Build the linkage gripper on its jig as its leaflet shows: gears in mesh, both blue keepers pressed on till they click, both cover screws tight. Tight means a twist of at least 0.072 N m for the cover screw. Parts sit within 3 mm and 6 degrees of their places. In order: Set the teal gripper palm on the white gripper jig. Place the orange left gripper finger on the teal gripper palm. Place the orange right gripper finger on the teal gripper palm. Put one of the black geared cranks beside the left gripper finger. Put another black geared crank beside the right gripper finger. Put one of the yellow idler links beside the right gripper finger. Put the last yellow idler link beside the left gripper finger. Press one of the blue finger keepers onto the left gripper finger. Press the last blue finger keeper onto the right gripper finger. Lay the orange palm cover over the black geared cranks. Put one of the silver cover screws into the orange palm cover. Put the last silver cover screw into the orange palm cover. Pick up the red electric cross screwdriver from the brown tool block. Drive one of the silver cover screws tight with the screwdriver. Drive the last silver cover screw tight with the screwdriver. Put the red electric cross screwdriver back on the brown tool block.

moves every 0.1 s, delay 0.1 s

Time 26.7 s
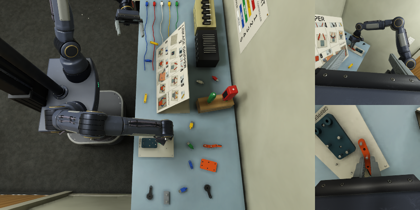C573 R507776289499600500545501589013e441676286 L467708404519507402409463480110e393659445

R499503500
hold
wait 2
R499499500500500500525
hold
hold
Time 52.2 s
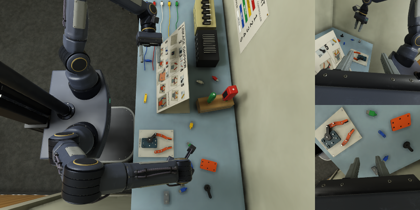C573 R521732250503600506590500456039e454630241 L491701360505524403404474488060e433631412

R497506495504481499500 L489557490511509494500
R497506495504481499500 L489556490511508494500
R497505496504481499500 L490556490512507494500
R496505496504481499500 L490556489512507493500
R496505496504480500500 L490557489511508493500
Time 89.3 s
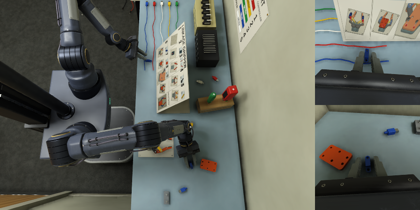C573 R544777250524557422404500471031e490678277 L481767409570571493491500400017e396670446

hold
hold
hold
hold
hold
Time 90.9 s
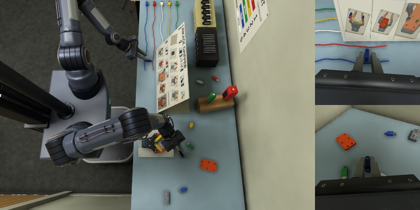C573 R530766264550557435421500438012e482659283 L481768409570571493491500400017e396670446

R474496524500481500500
R475496523500482500500
R474496524500482500500
R475496524500482500500
R474496524500482500500
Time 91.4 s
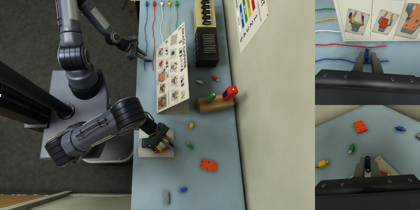C573 R516764277569557455446500416012e476653290 L481767409570571493491500400017e396669446

R474496523500481500500
R475497523500482500500
R475499523500482500500
R481505518500486500500
R489513510500492500500
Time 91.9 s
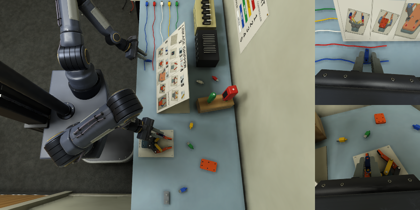C573 R504763289580557480476499403012e473652296 L481767409570571493491500400017e396669446

R495515503
R498509500501499500500
hold
hold
hold
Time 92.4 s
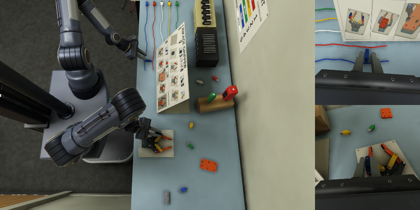C573 R502767291580557484481500402012e475658299 L481767409570571493491500400017e397669446

R499501498 L505506499500500500514
R498503498500499500500 L509512498
R498504498 L511516498
R499503498 L509516498
R499503499 L505514499
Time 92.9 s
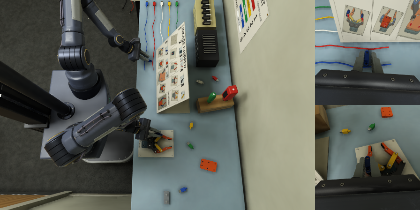C573 R502769291580558485482500402012e476660299 L485773409570571493490500400021e400674448

R499503499 L501511499
R499504499
R499504499 L499501499
R499505499
R499505499
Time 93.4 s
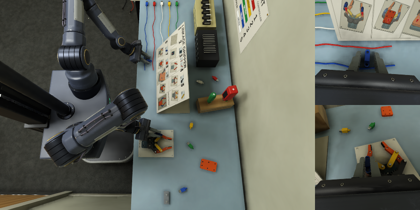C573 R502771291581557485482500402012e477662300 L486777409570571493491500400031e402680449

R499502499
hold
R499500499
R499498499
R499496499
R499495499
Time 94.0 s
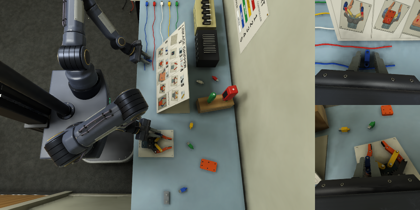C573 R502771291580557485482500402012e477662300 L486777409570571493491500400031e402680449

hold
hold
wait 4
R498500499
hold
hold
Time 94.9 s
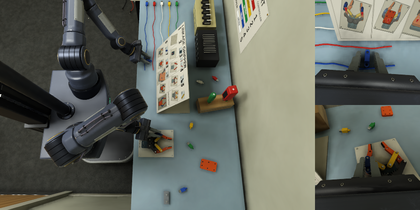C573 R502770291581557485482500402012e477661300 L486777409570571493491500400031e402680449

R498501499
R498503499
hold
hold
hold
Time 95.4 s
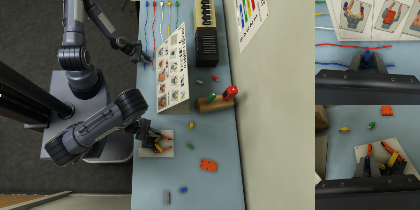C573 R502771291581557485482500402012e477662300 L486777409570571493491500400031e402680449

R499500499500500500540 L499499499500500500469
R499500499500500500540
R499499499500500500540
R499499499500500500540
R499499499500500500540
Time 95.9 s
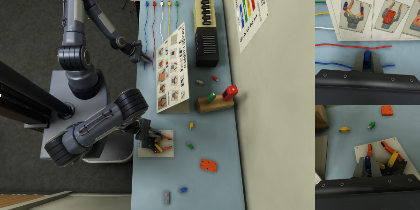C573 R502771291581557485482500402022e477663300 L486777408570571493491500400012e402680449

R499499499500500500540
R499499499500500500532
hold
hold
hold
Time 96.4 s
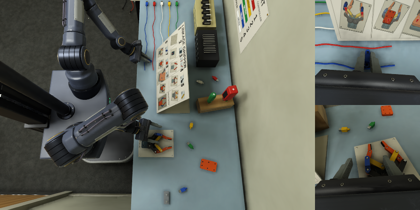C573 R501771291581557485482500402076e477662300 L486777408570571493491500400012e402680449

R500493499500501500500
R500481499
R503476497501506502500
R507483494501512504500
R511491492502517505500 L499492499
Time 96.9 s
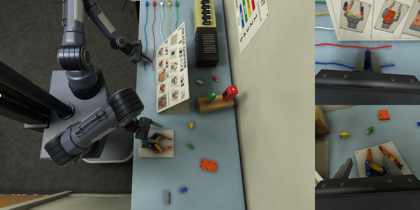C573 R503764290579559480476500403076e474655298 L485777408570571493491500400012e402680449

R511495492502519505500 L500480499
R511497491502519505500 L503467494
R512497491503519505500 L509457485501499500500
R512498491504519505500 L514453477501498500500
R512497491504519505500 L517451472
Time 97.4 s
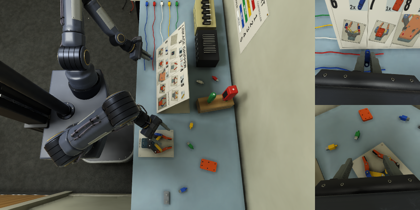C573 R509762286563566459445500416076e471647292 L488762405570571494492500400012e405667445

R512497491504519504500 L518452472500498499500
R511497491504519504500 L518453472
R511498491504519504500 L518454471500498500500
R512498491504519503500 L518453469500498500500
R512498491505519503500 L517455466
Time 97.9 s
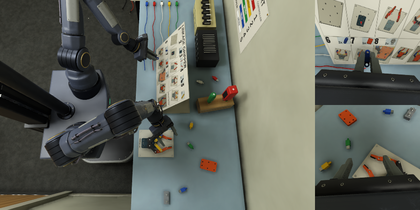C573 R516761282540574446420500440076e473647285 L498738390570571497495500400012e417640428

R512498491505518503500 L517459463500498500500
R512498491505518502500 L516464459500497500500
R512500491505519502500 L515469454499497499500
R512500491506519502500 L513476449499497499500
R512499491506519501500 L511483446500497500500
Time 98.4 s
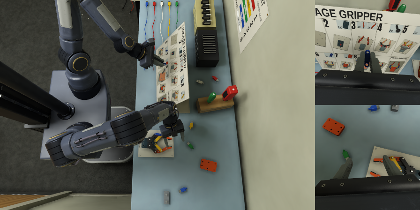C573 R522761278518580443405500470076e478651278 L506719370571570500500500400012e420625408

R511499491505519501500 L508489445500497501500
R512500491505519501500 L506494443500497500500
R512500491506518500500 L506498443500497500500
R512499491506518499500 L505500443500497500500
R511499491506519499500 L505501443500497500500
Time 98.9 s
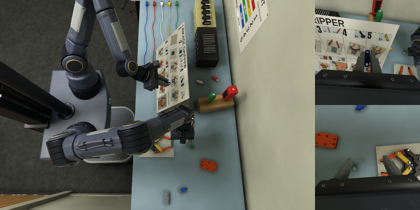C573 R529761273498586449400500503076e482656271 L511716341570571504505500400012e444630401

R511499492506519499500 L503503443500497499500e547520457
R512499491505519499500 L502508443500497499500
R512499492505519498500 L500514445499497500500
R512500492505519498500 L498520447500497500500
R511499492505519497500 L495525450500497500500
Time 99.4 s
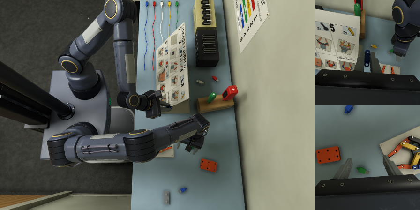C573 R535761269484591461407500537076e485662266 L513720312570571508511500401012e466640379

R511499492505518497500 L492530453
R512499492505519497500 L490535457499498499500
R511500492505519497500 L488539461499498499500e514533452
R511500492505519496500 L487542463500498500500e510536453
R512499492504519495500 L487542465e506537455
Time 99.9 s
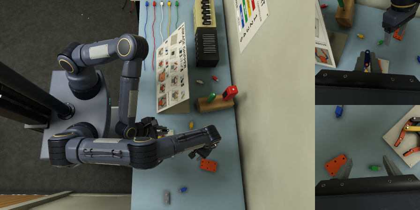C573 R542761265478594476425499566076e487668261 L509738289570571511516500401012e476654351

R512500493503519495500 L486542465500499500500e501536456
R511501493503518495500 L487542467499498500500
R511503493503518495500 L487543469
R512503492503519495500 L490538476499499500500
R512503493503519495500 L494531487
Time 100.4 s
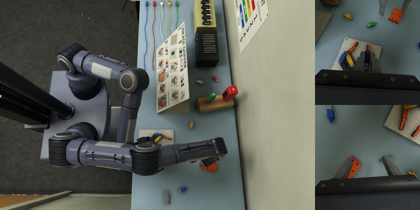C573 R548762261480597489451500587076e488673256 L502761271569571513519500402012e476673328

R511504493502519495500 L497519496
R511505493502519494500 L499508500
R511506493501518494500
R511505492501518494500
R512506493501519494500
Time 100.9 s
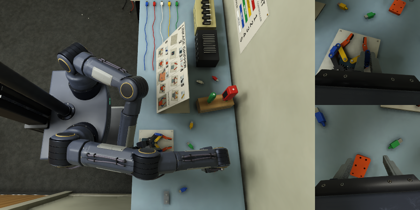C573 R555765257487599498483500599076e489677252 L502768269569571513519500402012e475680323

R512506492500519494500
R511506493500519494500
R510506493499518494500
R509505494499515495500
R507503496499511496500
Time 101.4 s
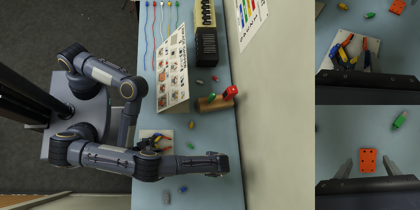C573 R561769252497600500517500599076e489681251 L502768269569571513519500402012e475680323

R504501498500507498500
R501500499500504499500
hold
hold
hold
hold
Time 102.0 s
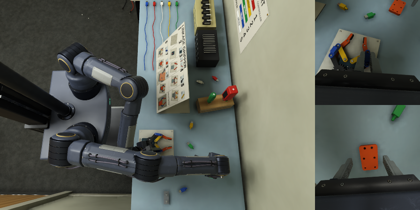C573 R563770251500600500526500597076e490682251 L502768269569571513519500402012e475680323

hold
R498498503 L499499502
hold
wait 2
R499510502500499500494 L499501501
R499521502 L499502501
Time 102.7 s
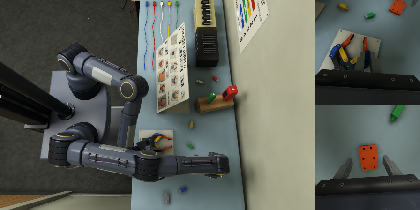C573 R563769252500600500526500597076e490682251 L502768269569571513519500402012e475680323

R498524502 L500503501
R499517501 L500502501
R498509501 L499503501
L499503501
L499504501
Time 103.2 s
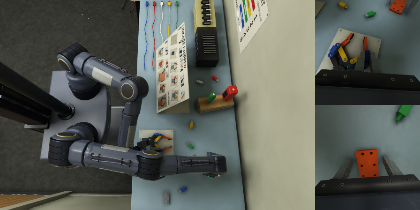C573 R563779252499600500525500597072e491689251 L502770269569571513519500402012e475681323

R499499501 L499504501
R499499501 L499504501
L499503501
hold
hold
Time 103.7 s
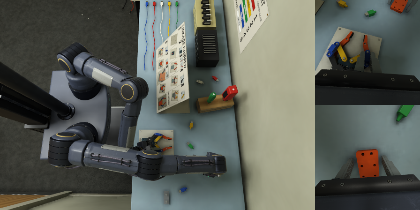C573 R563779252500600500525500597070e491688251 L502771269570571513519499402012e475682322

L499500501
L499499501
L499497501
L499496501
L499496501
hold
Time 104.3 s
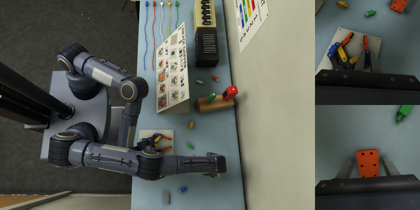C573 R563779252500600500525500597070e491688251 L502770269569571513519500402012e475681323

hold
hold
L499501501
L499502501
L499502501
hold
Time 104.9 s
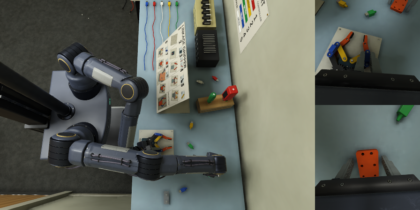C573 R563779252500600500525500597070e491688251 L502771269569571513519500402012e475682322

hold
hold
R499499501500500500460 L499499500500500500516
R499499501500500500460
R499499501500500500460
L499499501
